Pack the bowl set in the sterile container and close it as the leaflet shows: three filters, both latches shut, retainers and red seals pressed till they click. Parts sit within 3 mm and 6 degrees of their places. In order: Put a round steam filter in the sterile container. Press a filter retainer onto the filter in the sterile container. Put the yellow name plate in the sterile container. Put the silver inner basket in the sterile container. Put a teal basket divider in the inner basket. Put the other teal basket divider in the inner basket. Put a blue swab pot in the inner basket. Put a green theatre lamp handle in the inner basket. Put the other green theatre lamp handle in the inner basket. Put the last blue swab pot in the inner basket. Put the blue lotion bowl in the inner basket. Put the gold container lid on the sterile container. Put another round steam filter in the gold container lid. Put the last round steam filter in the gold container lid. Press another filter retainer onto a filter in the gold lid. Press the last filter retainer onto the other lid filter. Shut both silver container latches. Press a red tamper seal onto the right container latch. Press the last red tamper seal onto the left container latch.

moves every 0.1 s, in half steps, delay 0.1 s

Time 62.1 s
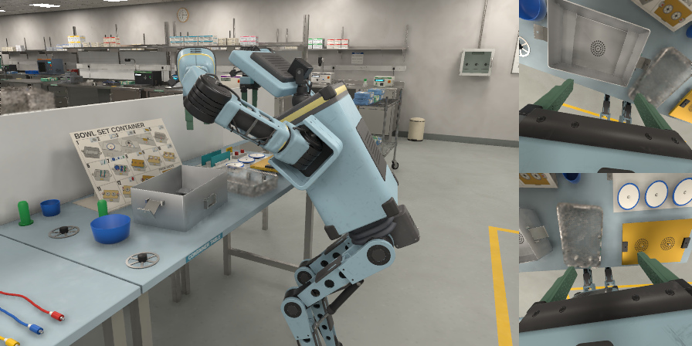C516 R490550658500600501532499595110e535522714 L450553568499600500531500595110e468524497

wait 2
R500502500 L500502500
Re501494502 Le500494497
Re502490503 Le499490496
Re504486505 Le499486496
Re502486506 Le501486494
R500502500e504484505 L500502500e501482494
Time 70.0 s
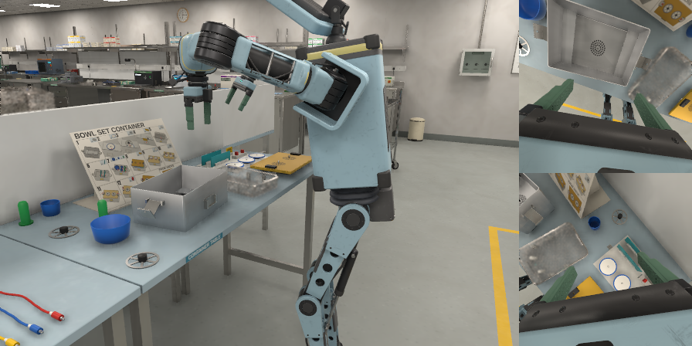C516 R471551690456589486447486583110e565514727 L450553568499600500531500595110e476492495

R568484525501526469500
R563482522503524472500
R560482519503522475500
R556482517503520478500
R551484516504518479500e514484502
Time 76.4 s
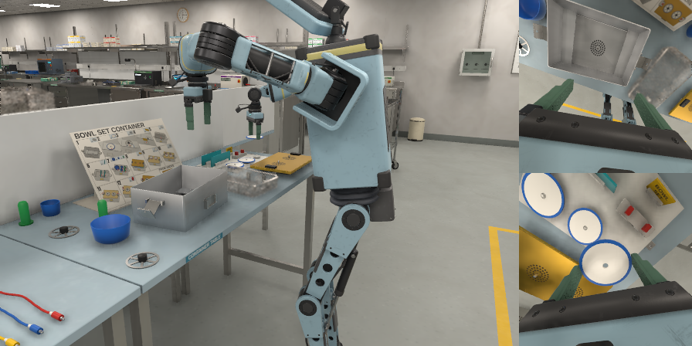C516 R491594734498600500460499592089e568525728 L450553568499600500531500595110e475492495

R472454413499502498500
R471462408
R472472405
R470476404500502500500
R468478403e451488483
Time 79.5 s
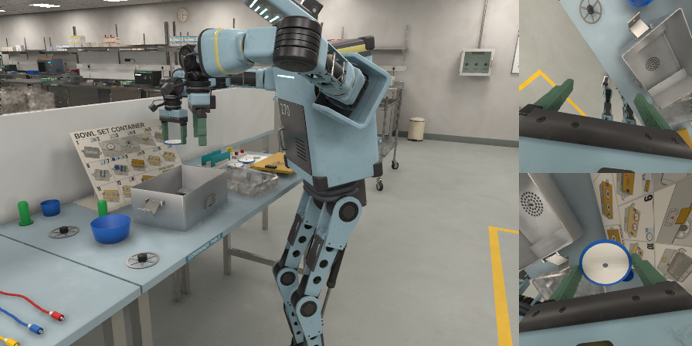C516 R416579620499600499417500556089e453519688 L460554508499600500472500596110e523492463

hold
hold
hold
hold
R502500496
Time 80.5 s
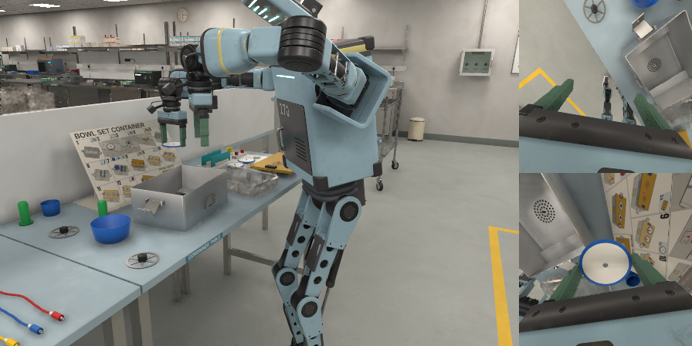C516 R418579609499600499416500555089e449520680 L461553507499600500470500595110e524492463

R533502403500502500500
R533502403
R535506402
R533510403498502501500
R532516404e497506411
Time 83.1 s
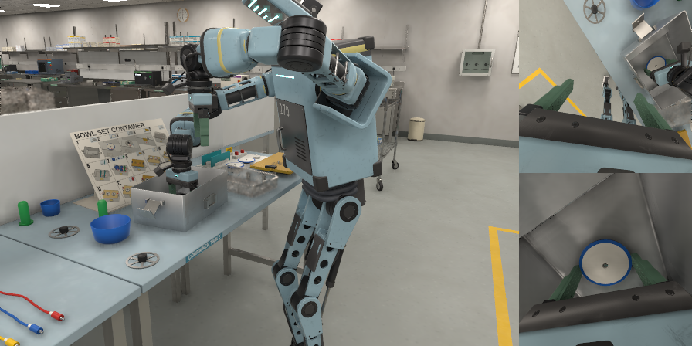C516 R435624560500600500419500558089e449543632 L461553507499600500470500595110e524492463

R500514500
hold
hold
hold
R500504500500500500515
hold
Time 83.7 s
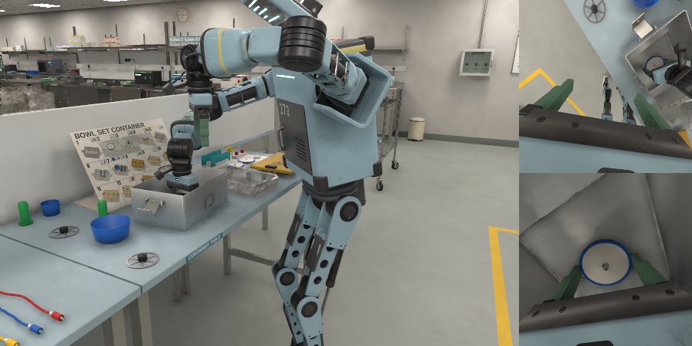C516 R435626560500600499419500558089e449545632 L461553507499600500470500595110e524493463

hold
R495504504
hold
hold
hold
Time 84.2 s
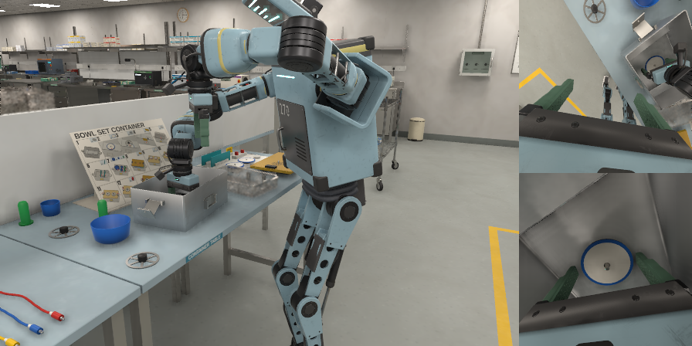C516 R435626560500600499419500558104e450545631 L461553507499600500470500595110e524493462

R497478502
R498448501
R497416500
R502400499500500500460e484442512
R500392500500500500460e484436512
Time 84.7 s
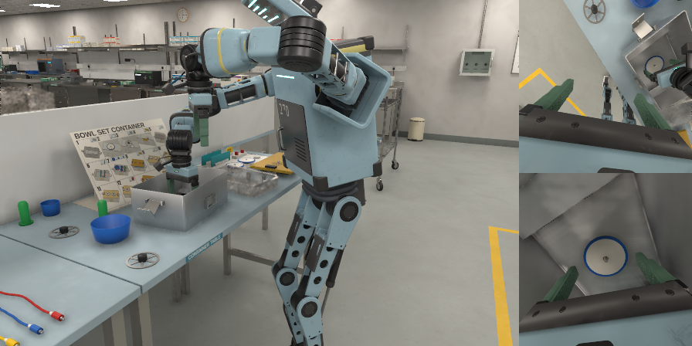C516 R435616560500600499419500558104e447540634 L461553507499600500470500595110e524492462

R502394503500502500460e488440514
R511418527502516499463
R521444552502528499500
R532468579502532499500
R538480594500530500500
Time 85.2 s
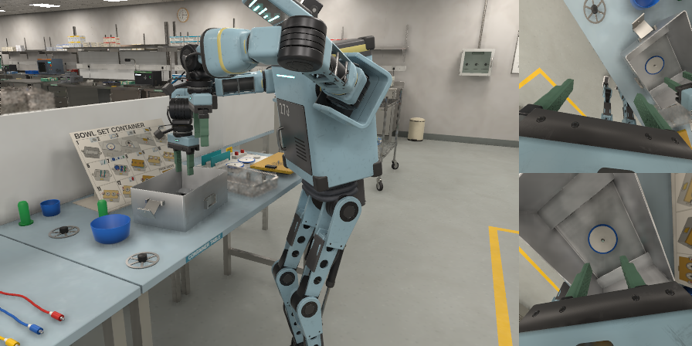C516 R437592566499600499425500567050e444526642 L461553507499600500470500595110e524492463

R539490602500528500500
R537494603499524498500e509490602
R536498604500524497500
R531502605502524499500
R525506610502524499500
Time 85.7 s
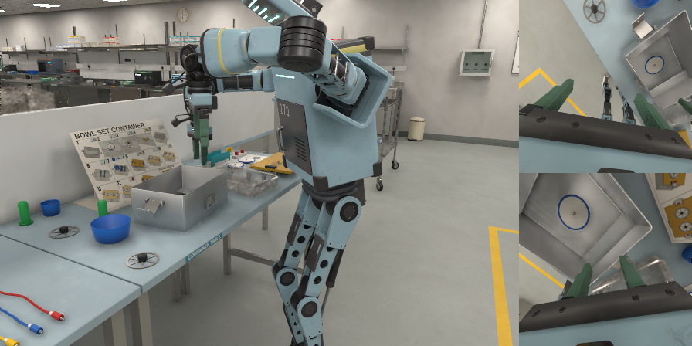C516 R447589592499600499444501583050e445524669 L461553507499600500470500595110e524493462

R518506610502522499500
R509506609502524499500
R501508608500524500500e559494601
R490510607500524500500e566492598
R479512606502524499500e570496590
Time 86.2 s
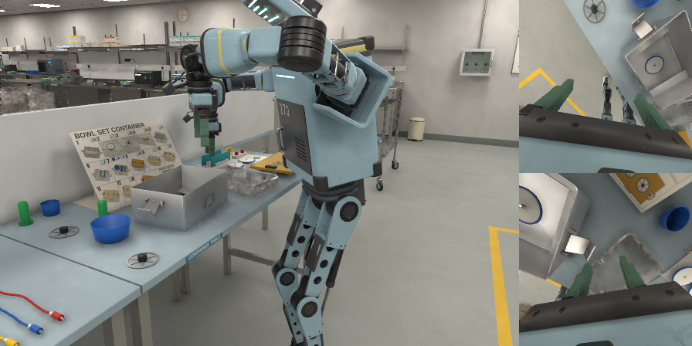C516 R451591621499600499464501593050e458524698 L461553507499600500470500595110e524493462

R466514603502524499500e568498574
R458516602502524499500e564498562
R447516595500522500500e554498546
R439518588500522500500
R434518585501522502500
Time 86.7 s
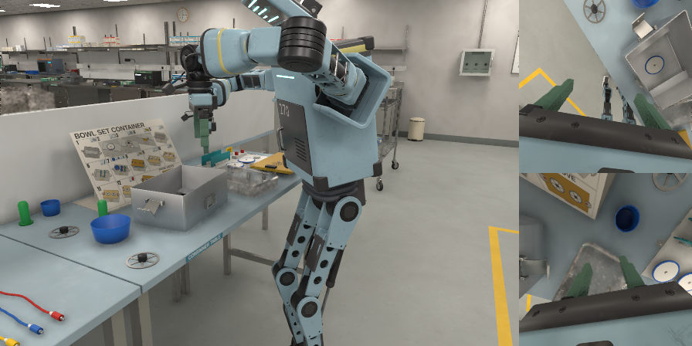C516 R442594649500600499485501599050e475523716 L461553507499600500470500595110e524493462

R429522581501524502500
R424522578501524502500
R420524573500522500500
R419528568500522500500
R419532566501524502500
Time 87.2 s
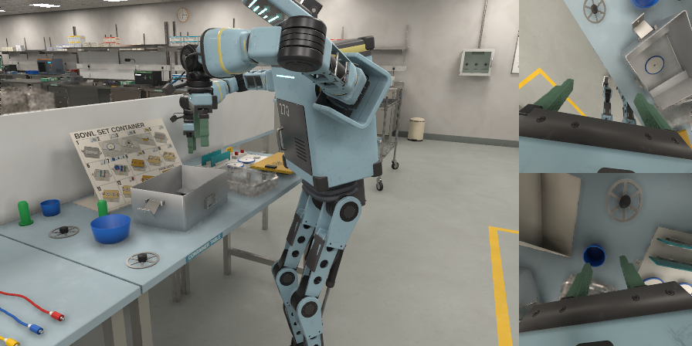C516 R422600670500600499507501600050e478524719 L461553507499600500470500595110e524492462

R420538560501528502500e465508472
R426542555501530502500
R448538538501524502500
R475534520501518502500
R489520506501510502500
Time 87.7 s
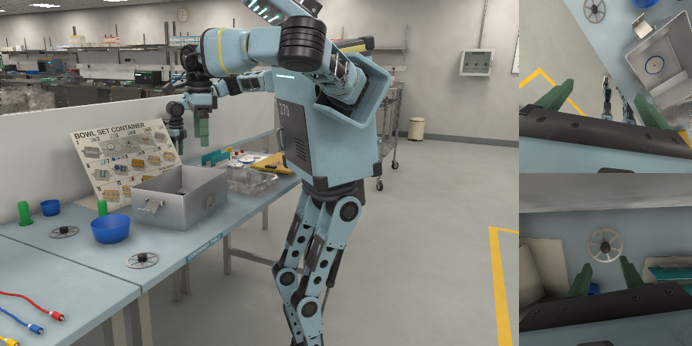C516 R403610685500600500530500595050e470527712 L461553507499600500470500595110e524492463

R496510501500504500500
R497504500500502500500
R500502500
hold
hold
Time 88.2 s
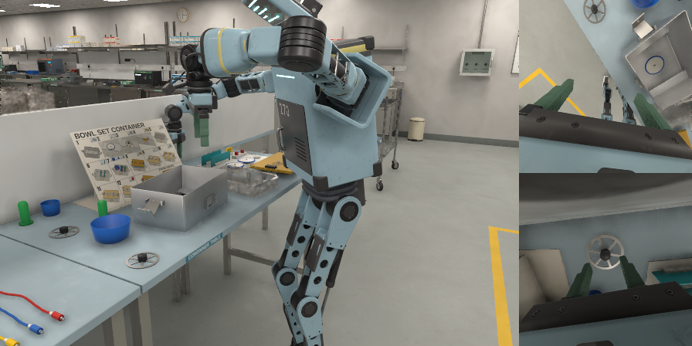C516 R401613686499600500535500594050e469529710 L461553507499600500470500595110e524492463

hold
R502518499
R502538499
R502550499
R499548498
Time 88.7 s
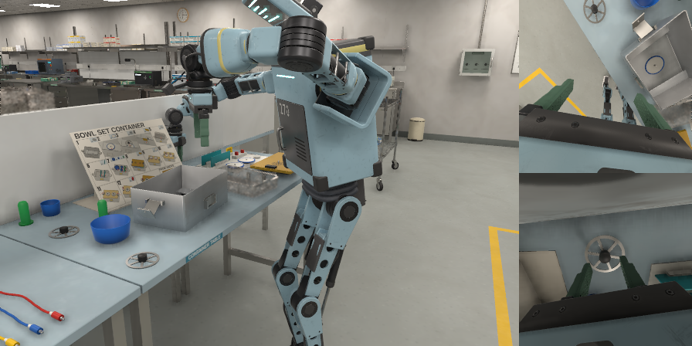C516 R402618686499600500535500594050e468530710 L461553507499600500470500595110e524492463

R499538498
R502526499
R502514499
R500504500
hold
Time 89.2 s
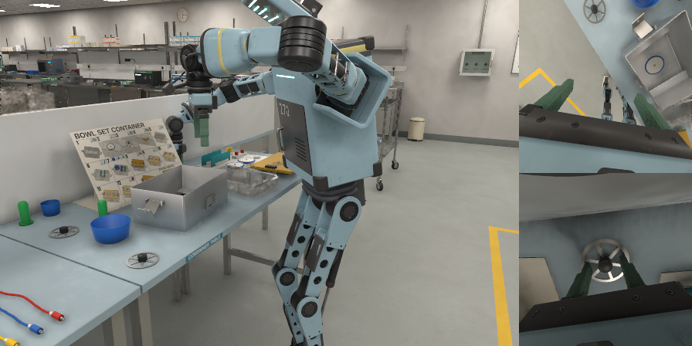C516 R402626686499600500535500594050e467534707 L461553507499600500470500595110e524492463

R500498500500500500460
R500500500500500500460
R500500500500500500460
R500500500500500500465
R500500500
hold
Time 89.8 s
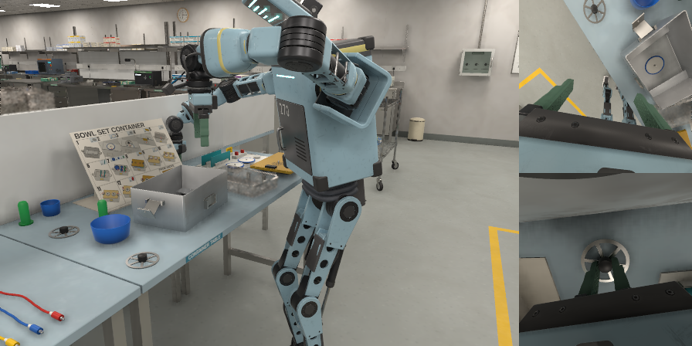C516 R402626686499600500535500594023e467534707 L461553507499600500470500595110e524492463

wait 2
R502474499500496500500
R508448494500492500500
R527432479500486500500
R550430463500480500500e531462537
R566438451500480500500
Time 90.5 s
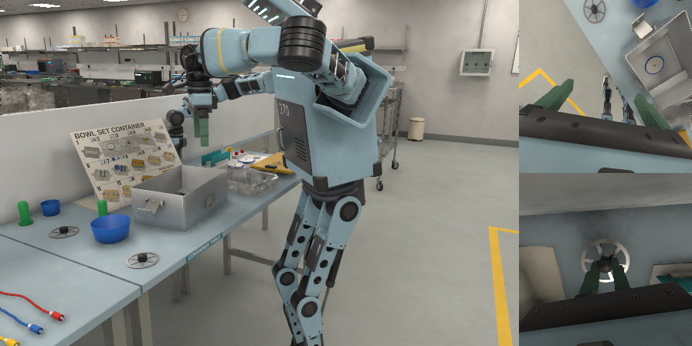C516 R404617684499600500529500596023e470530711 L461553507499600500470500595110e524492463

R574448442499480498500
R576456438499480498500
R578462434500482497500
R577468430502482499500
R576470425500482500500
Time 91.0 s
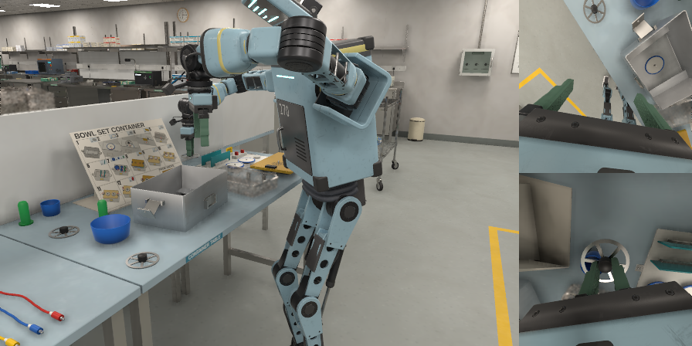C516 R423603669499600500512500599023e478525719 L461553507499600500470500595110e524493462

R572472423499482498500
R567474420499482498500e479496483
R562476414499482498500e465496472
R555480408499482498500e452496461
R547482405500482497500e440500446
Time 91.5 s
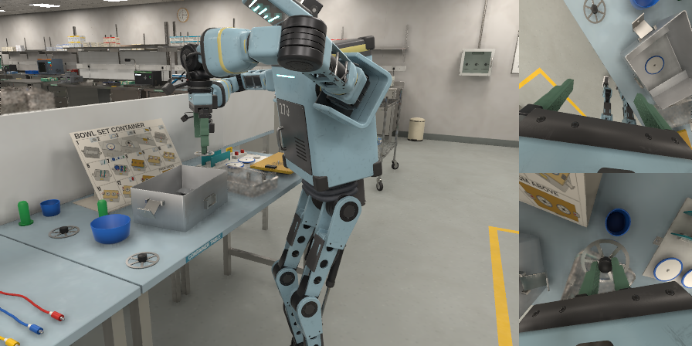C516 R442595647499600499495500600023e475524716 L461553507499600500470500595110e524492463

R538480399500482500500e433500433
R525482396500480500500e430500420
R517488395499480498500e431502409
R505486392499482498500e438498401
R496488391500482500500
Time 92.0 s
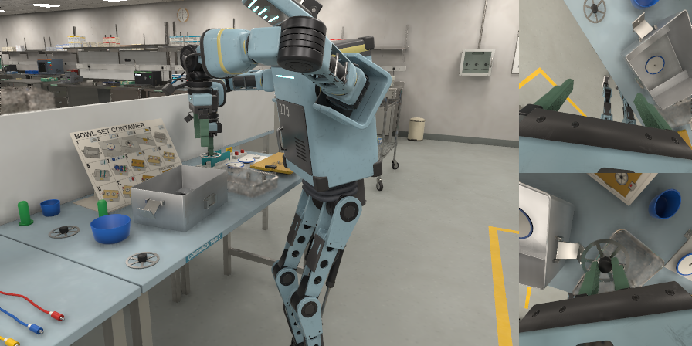C516 R451591621500600500477500597023e457524697 L461553507499600500470500595110e524493462

R487492393500482500500
R480494394500482500500
R473494394498480501500
R468496398498480501500e479498402
R465500400497482500500e486498401
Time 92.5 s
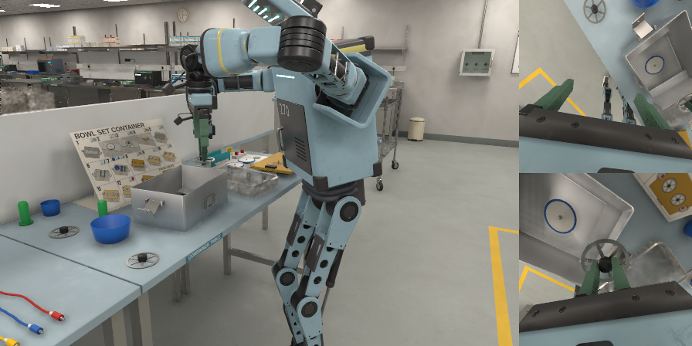C516 R448589592500600500461500592023e445524668 L461553507499600500470500595110e524492463

R462502400498480501500
R461506401498478501500
R461512408500476500500
R469516435500480500500
R482516464498484501500
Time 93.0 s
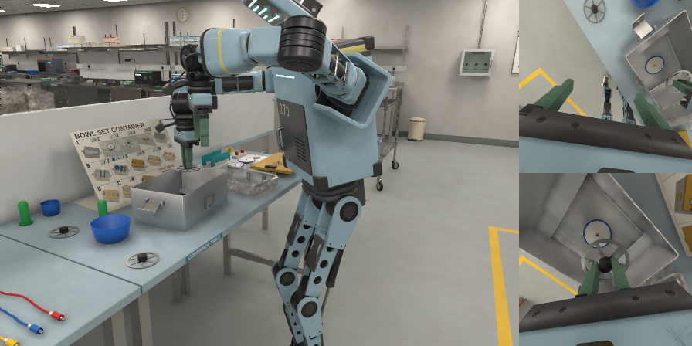C516 R438590566501600500444500583023e444525642 L461553507499600500470500595110e524492463

R492510486498490501500
R496506495498494501500
hold
hold
R500500500
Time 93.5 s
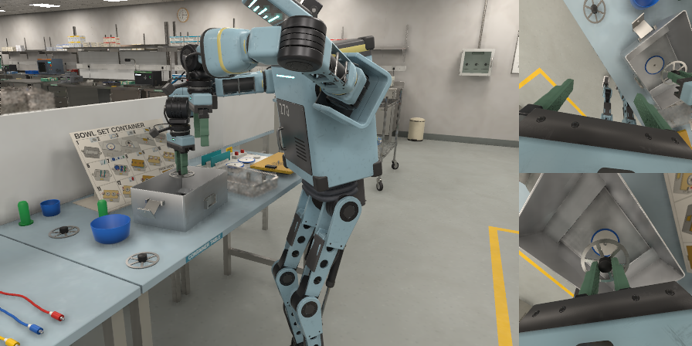C516 R435592560500600499437500577023e445527636 L461553507499600500470500595110e524492463

hold
hold
R500522500
R500548500
R500568500e505532491
R500576500e507534489
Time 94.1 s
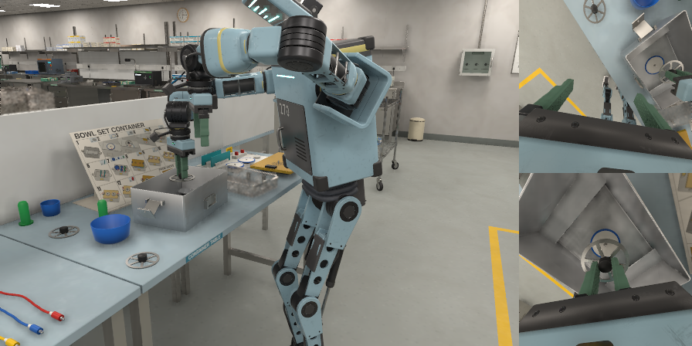C516 R435597560500600500437500577023e445530636 L461553507499600500470500595110e524492463

R500582500e510540490
R500582503e511544489
R500564500e510536490
R500546500e507524492
R500532500500500500500
